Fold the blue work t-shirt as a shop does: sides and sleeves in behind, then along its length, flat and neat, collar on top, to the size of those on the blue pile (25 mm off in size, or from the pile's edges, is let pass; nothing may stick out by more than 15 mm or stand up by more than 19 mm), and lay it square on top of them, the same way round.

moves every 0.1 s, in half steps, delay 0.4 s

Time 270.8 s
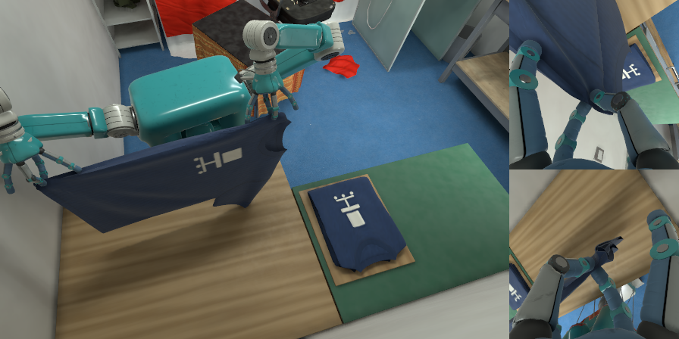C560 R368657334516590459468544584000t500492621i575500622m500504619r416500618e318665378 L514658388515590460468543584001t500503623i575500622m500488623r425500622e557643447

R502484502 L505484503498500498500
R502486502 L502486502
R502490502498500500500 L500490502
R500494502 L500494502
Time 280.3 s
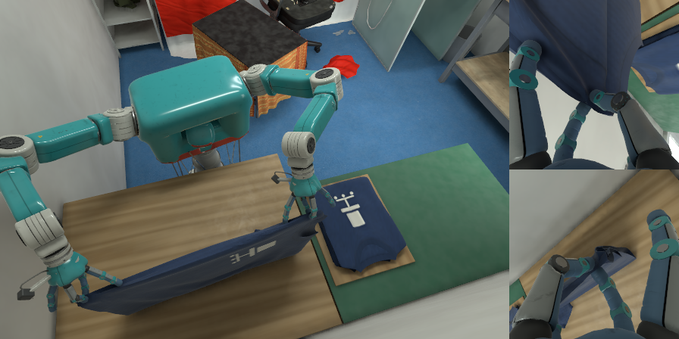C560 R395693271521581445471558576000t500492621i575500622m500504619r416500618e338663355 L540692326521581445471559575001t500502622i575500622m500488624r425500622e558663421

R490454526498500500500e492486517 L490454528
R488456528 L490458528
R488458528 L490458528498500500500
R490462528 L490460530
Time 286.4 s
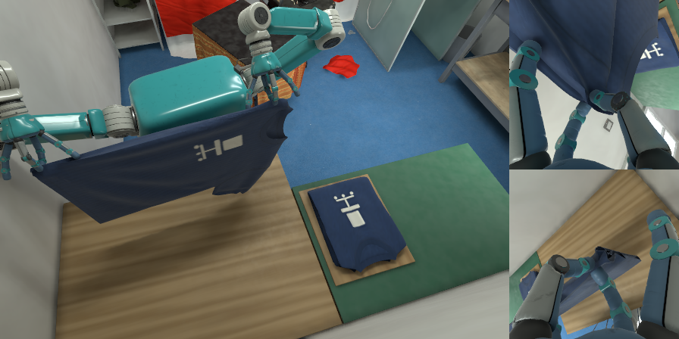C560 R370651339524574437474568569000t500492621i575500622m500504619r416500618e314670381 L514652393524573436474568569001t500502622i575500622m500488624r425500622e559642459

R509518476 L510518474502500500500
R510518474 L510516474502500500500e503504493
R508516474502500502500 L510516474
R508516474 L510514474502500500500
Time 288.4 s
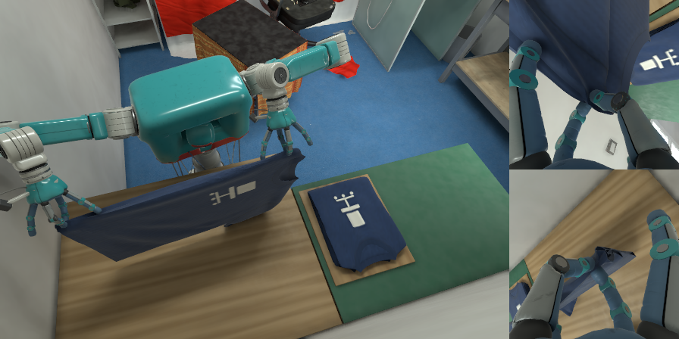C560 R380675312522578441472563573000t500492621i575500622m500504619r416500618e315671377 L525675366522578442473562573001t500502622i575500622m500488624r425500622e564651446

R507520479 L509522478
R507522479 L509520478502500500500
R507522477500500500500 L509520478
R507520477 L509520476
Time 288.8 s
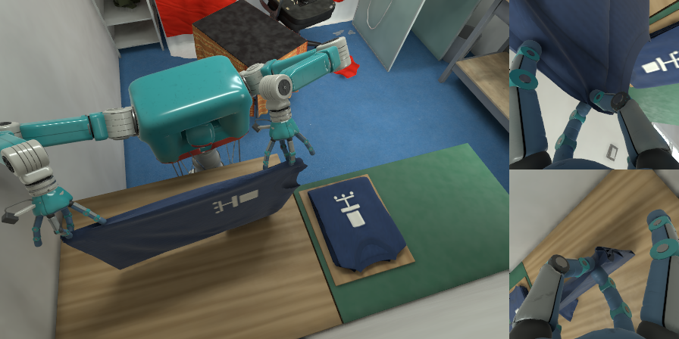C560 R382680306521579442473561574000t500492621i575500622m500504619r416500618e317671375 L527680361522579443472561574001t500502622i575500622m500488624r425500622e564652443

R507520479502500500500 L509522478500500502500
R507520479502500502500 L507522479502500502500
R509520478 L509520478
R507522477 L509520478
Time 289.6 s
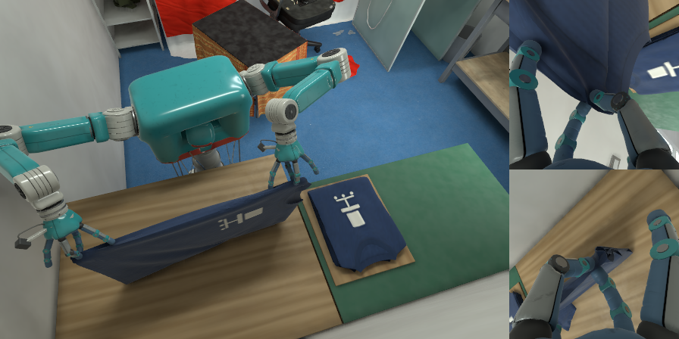C560 R386692295521580444471559575000t500492621i575500622m500504619r416500618e321669369 L531691350521580444472559575001t500502622i575500622m500488624r425500622e564658435

R507520479500500502500 L509522478502500502500
R507522477502500502500 L509520478
R507522477 L507520479
R507520479 L509520478500500500500
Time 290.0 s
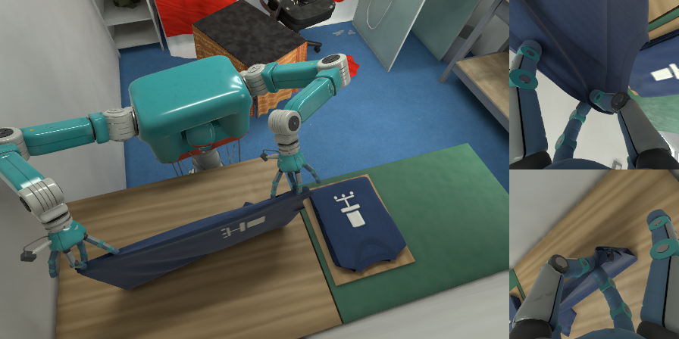C560 R387696290521581445471558576000t500492621i575500622m500504619r416500618e323669367 L533696345521581445472559576001t500502622i575500622m500488624r425500622e564660433

R507520479500500502500 L509520478502500500500e493508483
R507520479 L509520478e494506485
R507520477502500500500 L509520478
R507520479 L507520479500500502500
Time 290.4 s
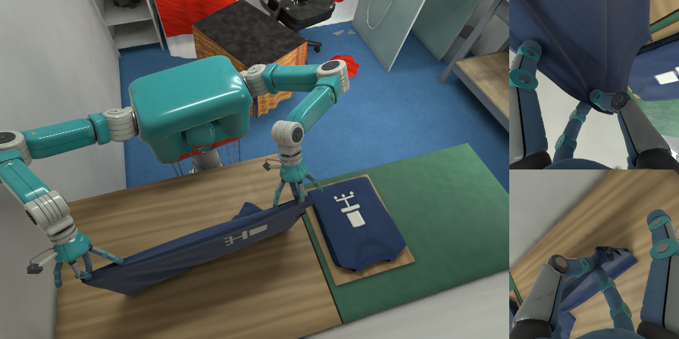C560 R389702285520582446471557577000t500492621i575500622m500504619r416500618e326669363 L535701340520582446471557577001t500502622i575500622m500488624r425500622e564663429

R507520479 L509520478502500502500
R507516479500500502500 L509518480
R506516483 L506516483
R504512487 L506512487
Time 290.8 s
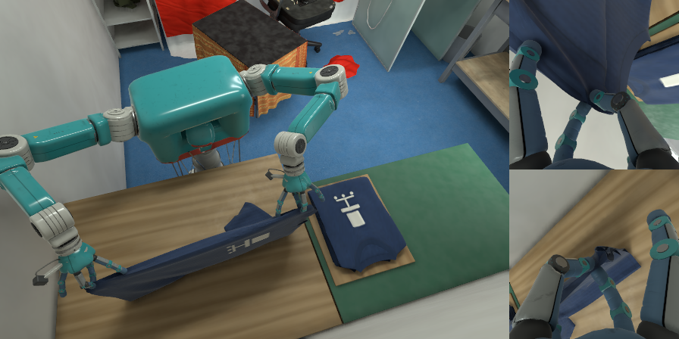C560 R391707280520583448471556577000t500492621i575500622m500504619r416500618e329669360 L537707335520582447471557577001t500502622i575500622m500488624r425500622e563665426

R502510490500500500500 L504510489502500500500
R503508491 L503506491
R501506492 L503506493
R501502496 L504502497
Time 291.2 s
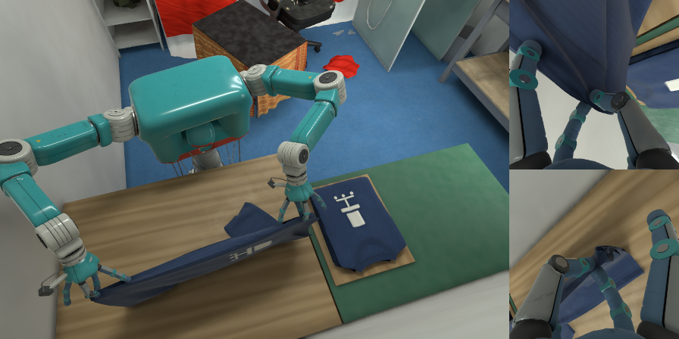C560 R393711275519583448470555578000t500492621i575500622m500504619r416500618e332669356 L538711330520583448471555578001t500502622i575500622m500488624r425500622e562668422

R500498500500500500500 L500498500
hold
hold
L500498502
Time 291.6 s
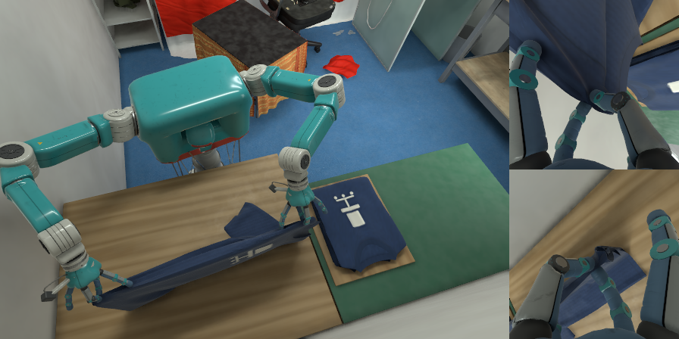C560 R394714273519583448470555578000t500492621i575500622m500504619r416500618e334670354 L539714328520584449471555578001t500502622i575500622m500488624r425500622e561669420

hold
L500496502
hold
hold
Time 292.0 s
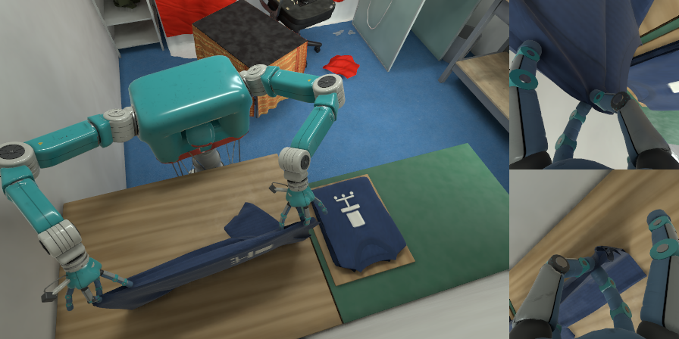C560 R394714273519584449470555578000t500492621i575500622m500504619r416500618e334670354 L539714328520584449471555578001t500502622i575500622m500488624r425500622e561670420

R498498502
L499498504
R499500504 L499502506
R497502509 L499504508
R496506511 L498504510
R494506511502500500500 L496506513
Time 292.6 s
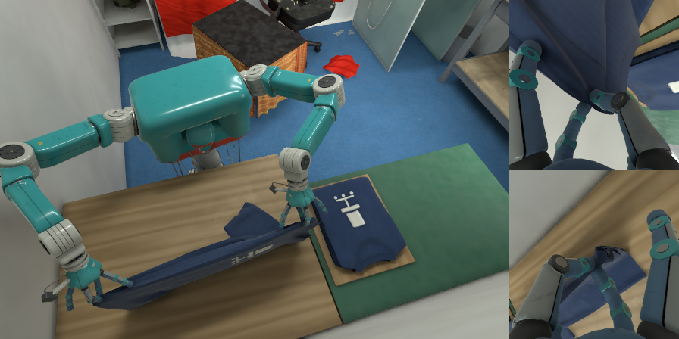C560 R394714273519584448470555578000t500492621i575500622m500504619r416500618e334670354 L539714328520584449471555578001t500502622i575500622m500488624r425500622e561670420

R494508513 L496508513
R494510515 L496510515
R492512517 L492512517502500502500
R493514519 L493514519
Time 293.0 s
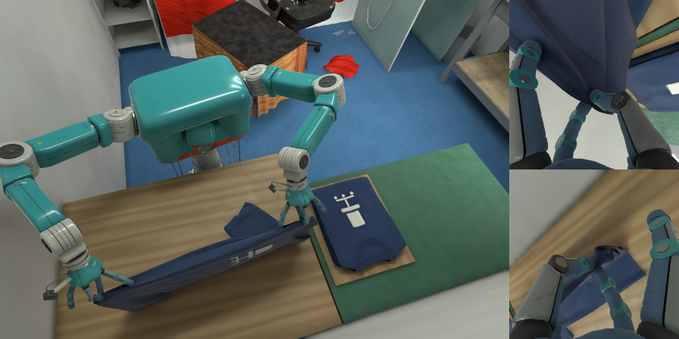C560 R394715274519584449470555578000t500492621i575500622m500504619r416500618e333670355 L539715329520584449471555578001t500502622i575500622m500488624r425500622e562670420

R493516521 L493516521
R491518524 L493518523
R491518524502500502500 L492518526
R489520524 L490520526
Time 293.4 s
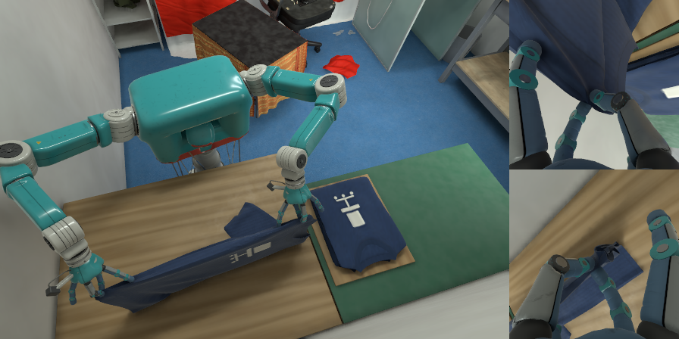C560 R392718277519584449470554579000t500492621i575500622m500504619r416500618e331671356 L538719332519584450470554579001t500502622i575500622m500488624r425500622e563671422

R492520526 L492520526502500500500
R492520526 L492520526
R492520526 L490520526
R491520524502500500500 L489520524500500502500
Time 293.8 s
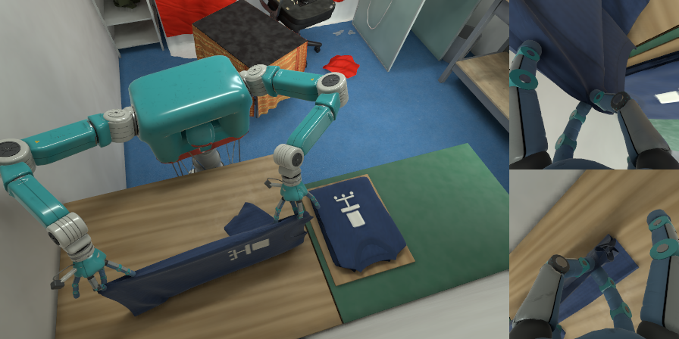C560 R391723282518585450470553579000t500492621i575500622m500504619r416500618e328672358 L536723337519584449470554579001t500502622i575500622m500488624r425500622e565672424

R489520524 L491520524502500502500
R490520526 L492520526
R490520526 L492520526
R492520526 L490520526e505500507
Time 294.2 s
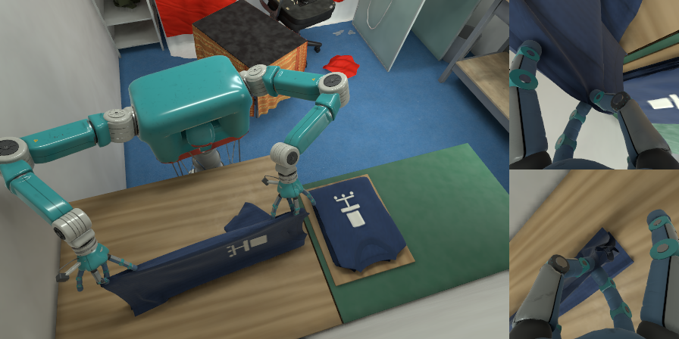C560 R389728287518585450470553579000t500492621i575500622m500504619r416500618e325674361 L534728342519585450470553579001t500502622i575500622m500488624r425500622e567673425

R491520524502500500500 L490520526
R489520524 L491520524502500502500
R492520526 L492522526
R492520526 L492520526
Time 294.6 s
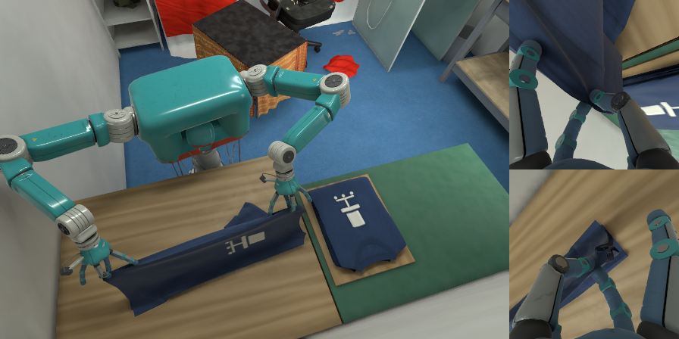C560 R387734292518585451470553580000t500492621i575500622m500504619r416500618e322675364 L532734347519585451470553580001t500502622i575500622m500488624r425500622e568674427

R491520524 L492520526
R491520524502500502500 L492520526502500500500
R490522526 L491520524
R490522526 L489520524
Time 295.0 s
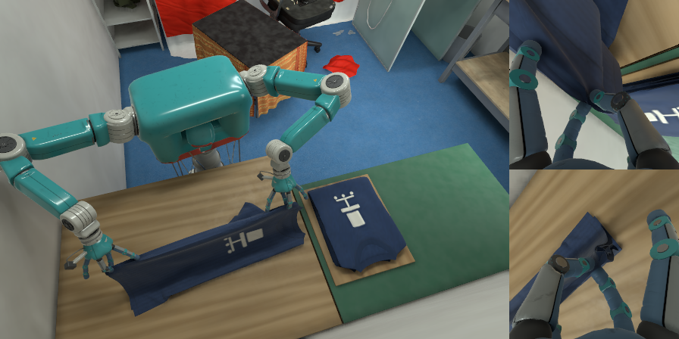C560 R385739297518586451470552580000t500492621i575500622m500504619r416500618e319677366 L530739352518586452470552580001t500502622i575500622m500488624r425500622e569675428

R492520526 L490522526
R491518524 L492522526502500502500
R491520524 L491520524
R492520526502500500500 L491520524
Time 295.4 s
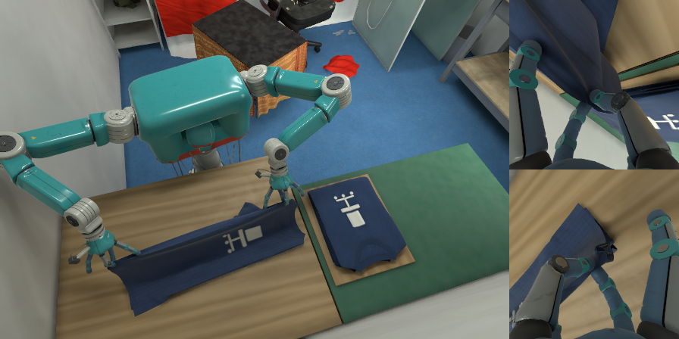C560 R383744303518586452470551581000t500492621i575500622m500504619r416500618e317678369 L528744357518586452470551580001t500502622i575500622m500488624r425500622e570677428

R490520526 L492520526
R491520524 L492520526
R491522524 L492520526
R492522526502500500500 L489520524502500502500
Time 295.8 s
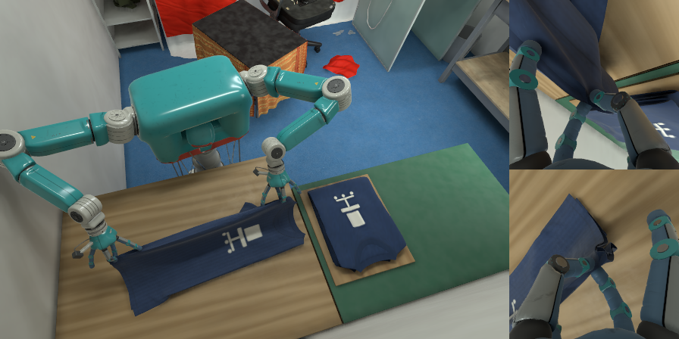C560 R382749308518586453470551581000t500492621i575500622m500504619r416500618e315679371 L526749362518586453470550581001t500503622i575500622m500488624r425500622e571680428

R492520526 L489520524
R491520524 L490520526
R489520524500500502500 L492522526e497508494
R492520526 L491520524502500500500e501508496
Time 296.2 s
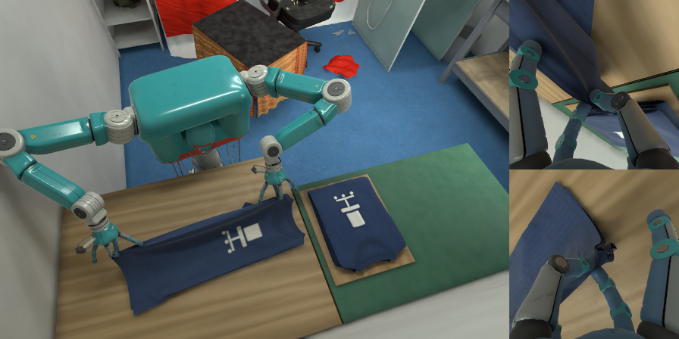C560 R380755313518587453470550581000t500492621i575500622m500504619r416500618e314679373 L524754367518587453469550581001t500503622i575500622m500488624r425500622e572683428

R491520524 L491518524e504512497
R491520524502500500500 L492520526
R489520524 L492522526
R489520524 L489520524
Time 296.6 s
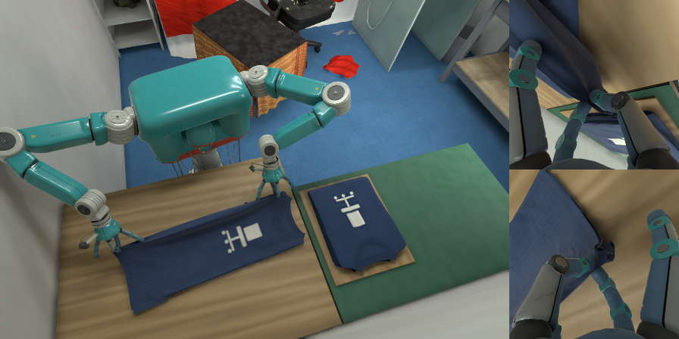C560 R378760319517587454469549582000t500492621i575500622m500504619r416500618e313680376 L522760373517587454469549582001t500503622i575500622m500488624r425500622e572686427

R492520526 L491520524502500502500
R492520526 L491520524
R491520524502500500500 L491520524
R491520522 L491520524
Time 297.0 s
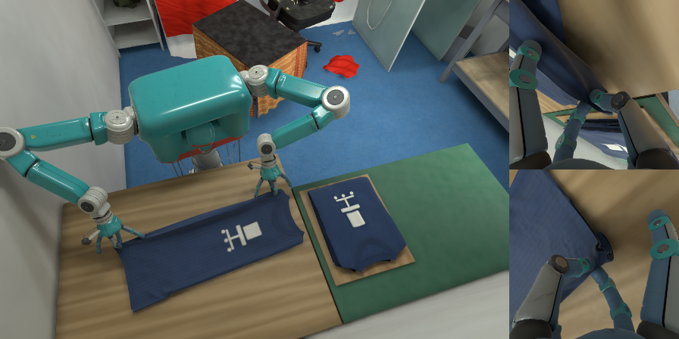C560 R376765323517588455469548582000t500492621i575500622m500504619r416500618e312680377 L520765377517587454469549582001t500503622i575500622m500488624r425500622e573689427

R493516519 L491518522
R495514519 L493514519
R494514517 L494512517502500500500
R494512517502500502500 L494512515
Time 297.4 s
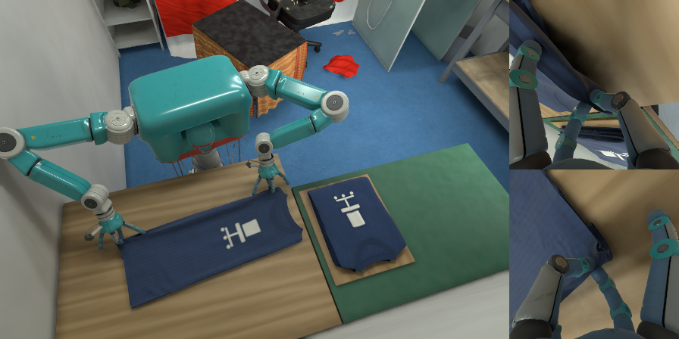C560 R374770328517588456470548582000t500492621i575500622m500504619r416500618e311681378 L518770382517588455469548582001t500503622i575500622m500488624r425500622e573693426

R494508513 L496510513
R496506511 L498508510
R497506509 L497506509
R497504507 L497504507500500502500
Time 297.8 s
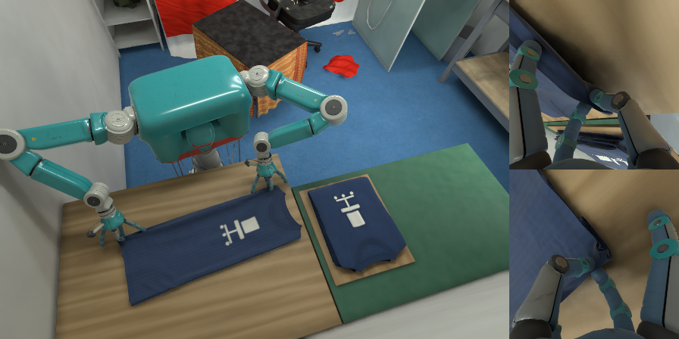C560 R373774332517588456469547583000t500492621i575500622m500504619r416500618e311681378 L517774386517588456469547582001t500503622i575500622m500488624r425500622e572697425

R497502505 L499500506
R497500505 L499498504
hold
hold
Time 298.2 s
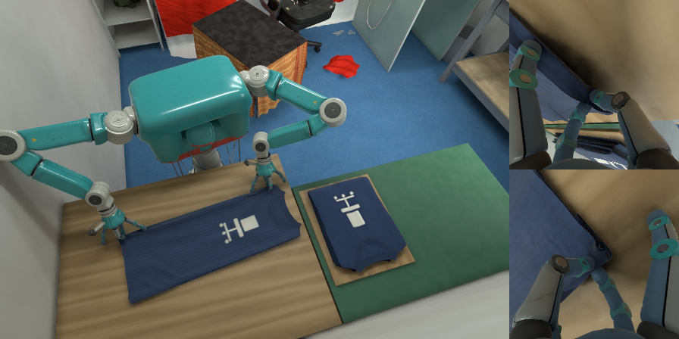C560 R372776334517588456469547583000t500492621i575500622m500504619r416500618e311682377 L516776388517588456469547583001t500503622i575500622m500488624r425500622e572700425

L500498502
hold
hold
Le493484491
Rt500524480m500470470 Lt500472475i501500500m500541460r499500500
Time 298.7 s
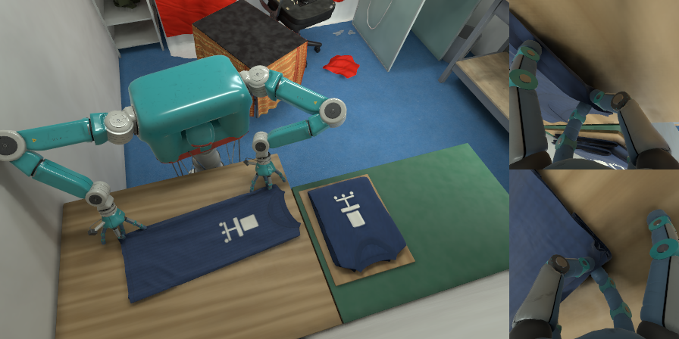C560 R372776334516588456469547583000t500492621i575500622m500504619r416500618e311682377 L516776388516588456469547583001t500503622i575500622m500488624r425500622e572700425

Rt500512490i507500497m500484486r496500497 Lt500487487i507500497m500528478r493500496
Rt500490500i512500494m500511501r491500493 Lt500512498i514500492m500499495r484500491
Rt500477502i515500490m500527504 Lt500528501i512500493m500480500
Rt500475503i514500490m500531505r491500493 L500498500t500529501i511500493m500475501r489500492
Rt500483502m500523504r494500495 Lt500522501i510500492r495500496
